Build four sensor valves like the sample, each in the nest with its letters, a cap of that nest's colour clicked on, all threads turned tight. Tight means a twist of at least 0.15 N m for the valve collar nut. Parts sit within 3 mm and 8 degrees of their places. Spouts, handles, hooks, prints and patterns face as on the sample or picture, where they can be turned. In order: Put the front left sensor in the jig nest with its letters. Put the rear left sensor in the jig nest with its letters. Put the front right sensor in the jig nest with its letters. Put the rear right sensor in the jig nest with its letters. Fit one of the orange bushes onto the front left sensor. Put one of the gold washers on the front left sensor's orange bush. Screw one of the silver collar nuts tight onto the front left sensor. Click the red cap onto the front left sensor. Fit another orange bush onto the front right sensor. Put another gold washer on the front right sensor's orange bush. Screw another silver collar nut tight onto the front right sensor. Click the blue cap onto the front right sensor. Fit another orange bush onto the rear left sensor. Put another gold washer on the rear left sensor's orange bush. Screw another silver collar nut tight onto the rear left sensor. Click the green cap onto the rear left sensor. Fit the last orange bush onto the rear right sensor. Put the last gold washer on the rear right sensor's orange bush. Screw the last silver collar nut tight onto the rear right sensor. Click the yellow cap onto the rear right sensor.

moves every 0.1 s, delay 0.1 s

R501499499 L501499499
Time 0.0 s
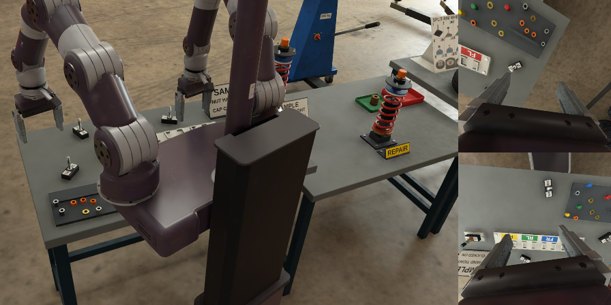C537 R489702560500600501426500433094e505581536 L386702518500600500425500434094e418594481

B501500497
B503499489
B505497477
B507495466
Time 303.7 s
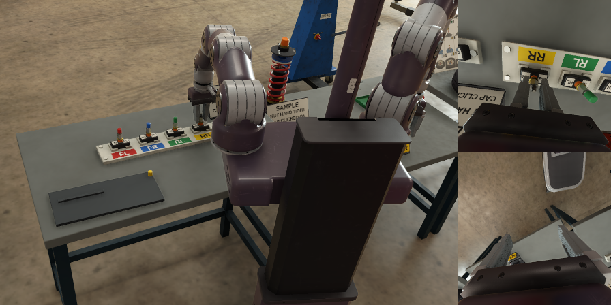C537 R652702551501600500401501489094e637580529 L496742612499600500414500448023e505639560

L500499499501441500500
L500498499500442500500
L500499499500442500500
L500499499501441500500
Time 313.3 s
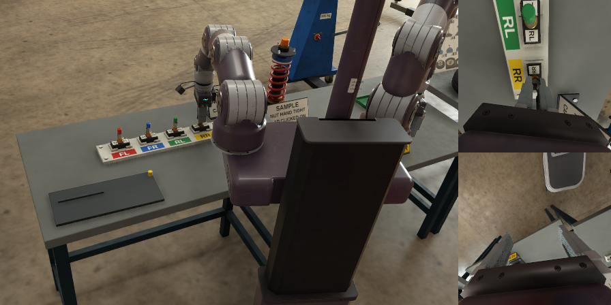C537 R652702551500600500401501489094e637580529 L496743612500600500478500598014e505640560

L497500498500559501500
L498500499500559501500
L498500499500558500500
L498500499500554500500
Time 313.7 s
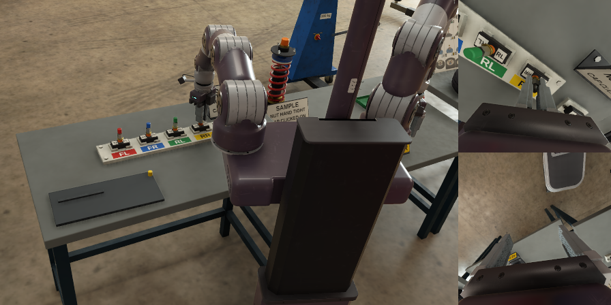C537 R652702551500600500401501489094e637580529 L496743612500600500569500573014e505640560

L498500498500534500500
L498500498500513501500
hold
hold
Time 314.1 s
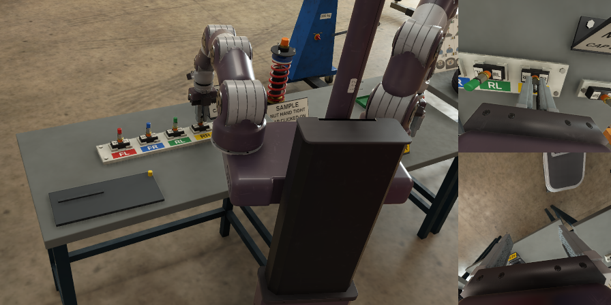C537 R652702551500600500401501489094e636580529 L496743612500600500592500538014e505640560

L498500499500499500510
hold
L499500499
hold
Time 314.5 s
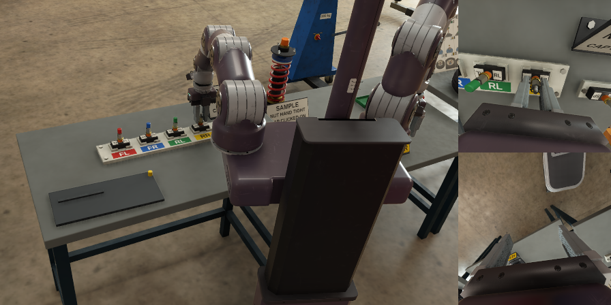C537 R652702551501600500401501489094e636580529 L496743612500600500592500538024e505640560

L501499498500496500500
L500499498500476500500
L500499499501454500500
L500499499501443500500
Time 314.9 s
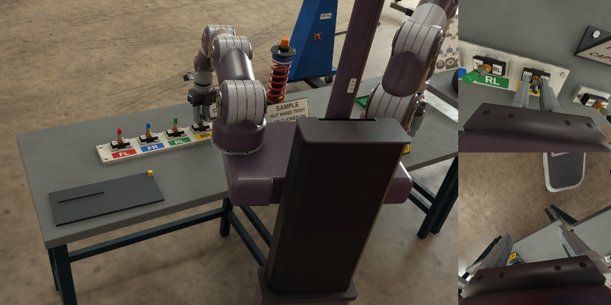C537 R652702551501600501401501489094e636580529 L496743611500600500580500560024e505640560

L500499499500442500500
L499498500500442500500
L500498500500442500500
L500499499500442500500
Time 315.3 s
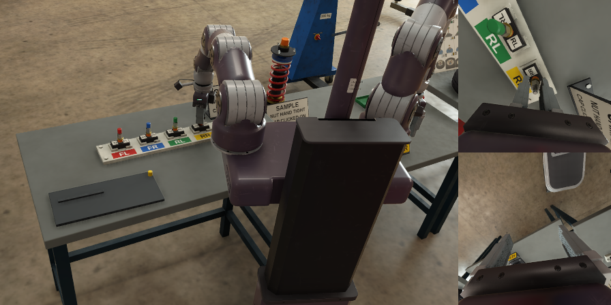C537 R652702551501600500401501489094e637580529 L496743612500600501506499600024e505640559

L500499499500442500500
L500499499500441500500
L500499499500442500500
L500499498500442500500
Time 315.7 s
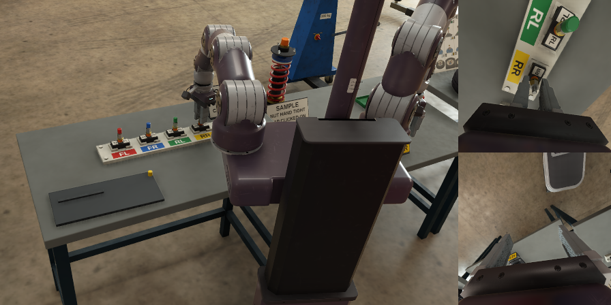C537 R652702551501600500401501489094e637580529 L496743612500600501427499569024e505639559

L499499498500441500500
L499499499500441500500
L500499499500442500500
L500499499500442500500
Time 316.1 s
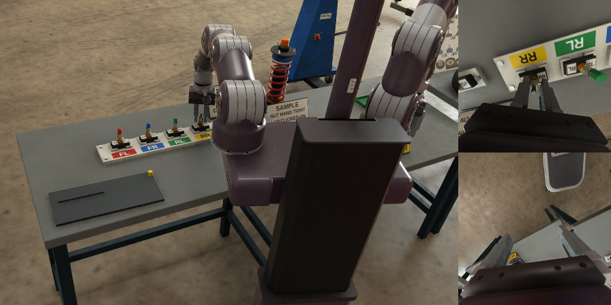C537 R652702551501600501401501489094e637580529 L496743612500600500401500489024e505639560

L500499499501441500500
L500499499501441500500
L500499499500442500500
L500499499500442500500
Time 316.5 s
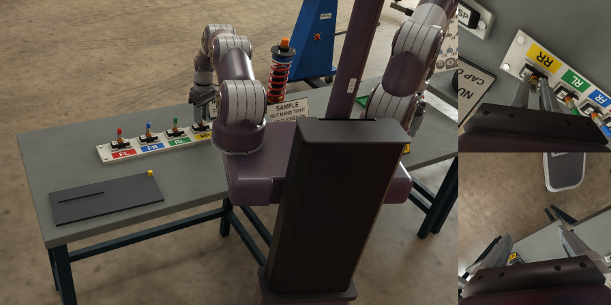C537 R652702551501600500401501489094e637580529 L496743612500600501436500423024e505639559

L500499499500442500500
L500499499501442500500
L499499499501441500500
L499499498500441500500
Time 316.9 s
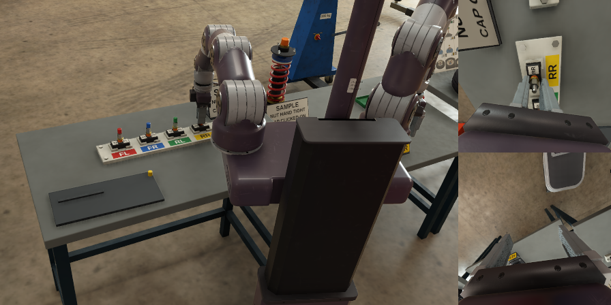C537 R652702551501600500401501489094e637580529 L496743612499600501528501404024e505639560

L500499499500446500500
L500499499500466500500
L500499499501488500485
L500499499501498500500
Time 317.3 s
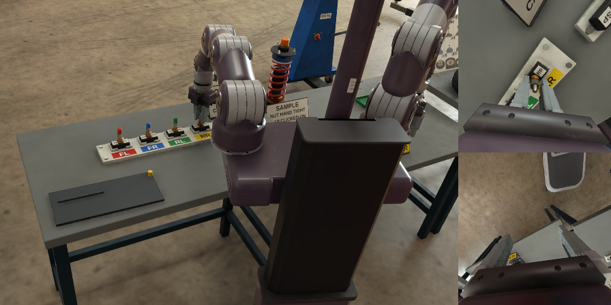C537 R652702551501600500401501489094e637580529 L496743612500600500579500439024e505640560

hold
hold
L500499499500504500500
L500499499500524500500
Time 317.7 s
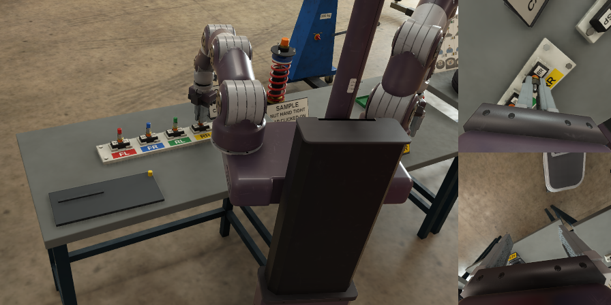C537 R652702551501600501401501489094e637580529 L496743612500600501579501439014e505639559

L500499499500546500500
L500499499500556499500
L499499499500558499500
L499499499500559500500
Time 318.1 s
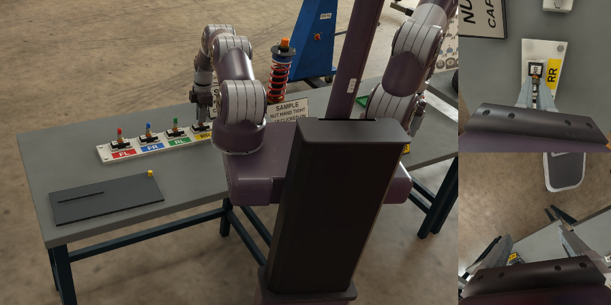C537 R652702551501600500401501489094e637580529 L496743612500600501535501406014e505639559

L500499498500559500500
L500499498500558500500
L500499498500558500500
L500499499499558500500
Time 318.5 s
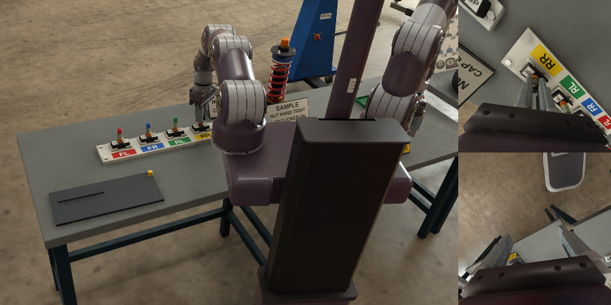C537 R652702551501600500401501489094e637580529 L496743612500600501450501413014e505639559

L499500498499559500500
L499500498500558500500
L499500498500558500500
L499500498500558500500
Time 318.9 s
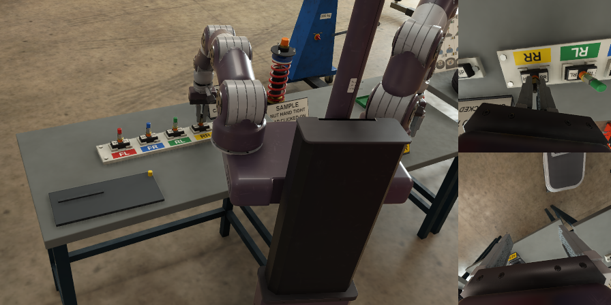C537 R652702551500600501401501489094e637580529 L496743612501600500400501493014e505640560

L498500498500558500500
L498500498500559501500
L498500498500559501500
L498500498500559501500
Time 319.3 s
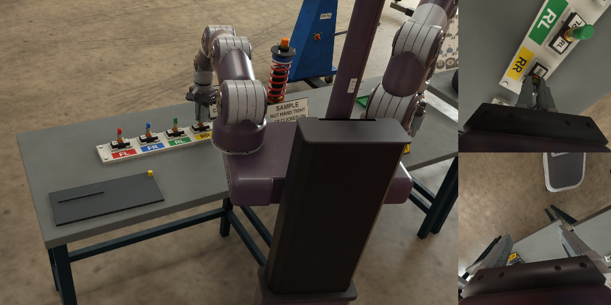C537 R652702551500600500401501489094e637580529 L497743612501600500430501572014e505640560

L497500497500559501500
L497500498500559501500
L497500498500559501500
L497501498500560501500
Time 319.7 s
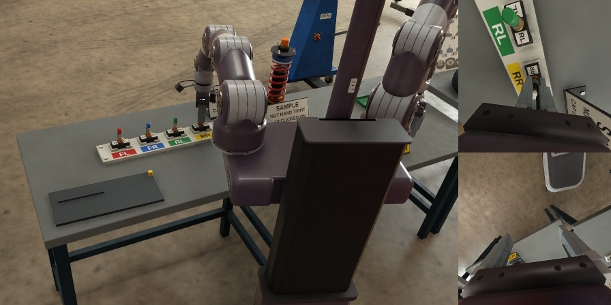C537 R652702551500600501401500489094e637580529 L496743612500600500509500600014e505640560

L497501498500561500500
L498501498499561500500
L499501498499556500500
L500501497500536500500
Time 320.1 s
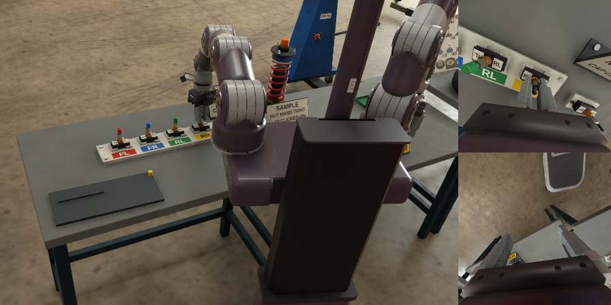C537 R652702551501600500401501489094e637580529 L496743612500600501575500566016e505640560

L500501496500514500500
hold
hold
L499501496499500501510
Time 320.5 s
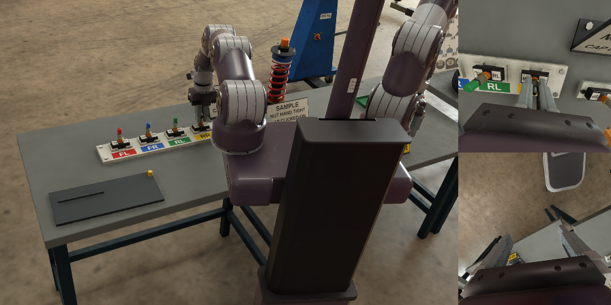C537 R652702551501600501401501489094e636580529 L496743612500600501592500539014e505640560

L499501496499500501508
hold
hold
L500499499500496500500
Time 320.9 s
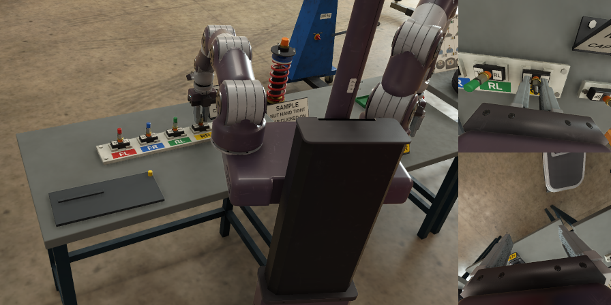C537 R652702551501600501401501489094e636580529 L496743611499600500592501539022e505640560

L500498499500480499500
L500498499500463499500
L500498499500455500500
L500499498500454500500
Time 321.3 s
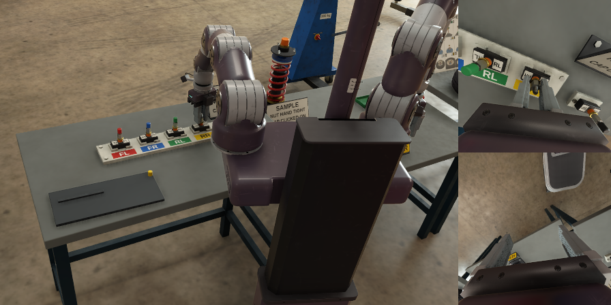C537 R652702551501600500401501489094e637580529 L496743612500600500578500563022e505640560

L500498498500454500500
L500498498500457500500
L500499499500473500500
L500499499500490500486
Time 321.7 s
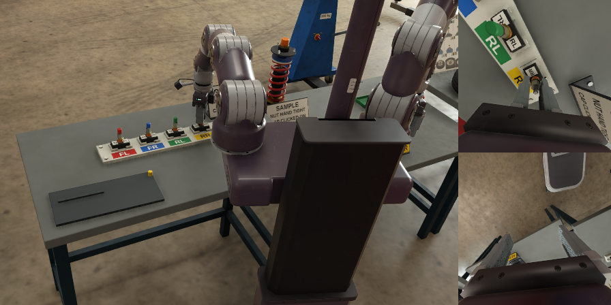C537 R652702551501600500401501489094e637580529 L496743611500600500521500598022e505639559

hold
hold
hold
L499499498500503500500
L499499498500519500500
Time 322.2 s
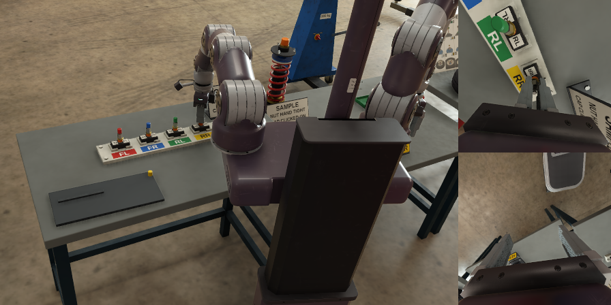C537 R652702551501600500401501489094e637580529 L496743611500600500513500599014e505639559

L500500499500533500500
L500500498500526500504
hold
hold
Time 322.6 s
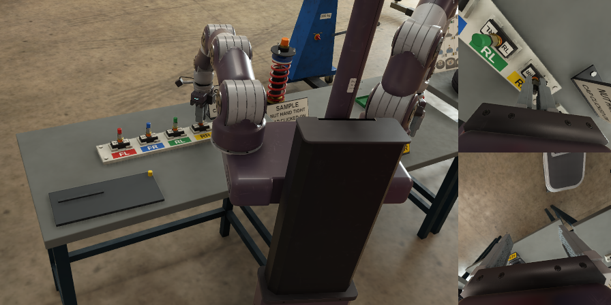C537 R652702551501600500401501489094e637580529 L496743612500600501542499591014e505639559

hold
L500500497499502500500
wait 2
L500500497499521500500
L500500497499538500500
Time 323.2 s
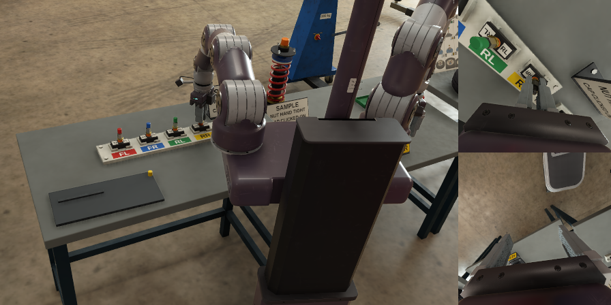C537 R652702551501600500401501489094e637580529 L496743612500600501547499588014e505639559

L500500496499529500500
L500500496499512500490
L500500496499504500492
hold
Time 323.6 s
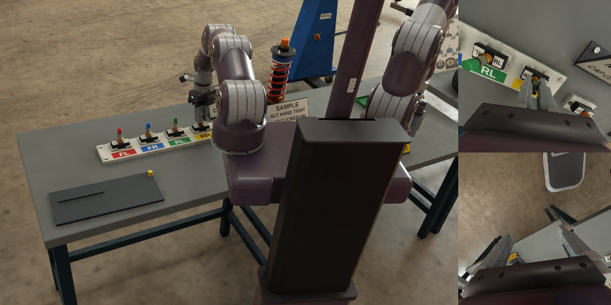C537 R652702551501600500401501489094e637580529 L496743612500600501572499569015e505639559

hold
hold
L500500496499502500512
hold
hold
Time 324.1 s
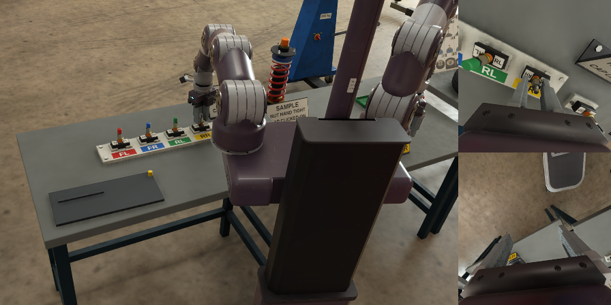C537 R652702551501600501401501489094e637580529 L496743611500600501573499568027e505639559

hold
L500495500
L500487500
L498479495500499500500
